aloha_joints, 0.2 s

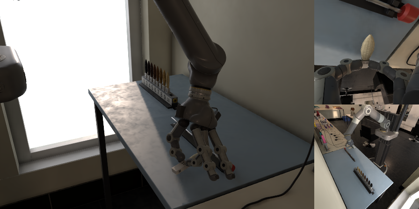R joints 8 57 -15 95 -20 53 55, 501 -249 44, -35 -20 -92, 16 -98 15, 12, tips 0 -22 158, 30 123 158, 0 14 161, -30 123 158. Torso joints 890. Camera 130 -786 500, 43 81 -40, 88 -48 -2
[0.142, 0.998, -0.270, 1.651, -0.353, 0.924, 0.956, 0.08, 0.000, -0.022, 0.158, 0.030, 0.123, 0.158, 0.000, 0.014, 0.161, -0.030, 0.123, 0.158, 0.890]

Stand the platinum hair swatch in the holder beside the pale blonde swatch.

[0.120, 0.866, -0.240, 1.821, -0.283, 0.718, 1.046, 0.00, 0.000, -0.017, 0.155, 0.030, 0.123, 0.158, 0.000, 0.005, 0.156, -0.030, 0.124, 0.158, 0.890]
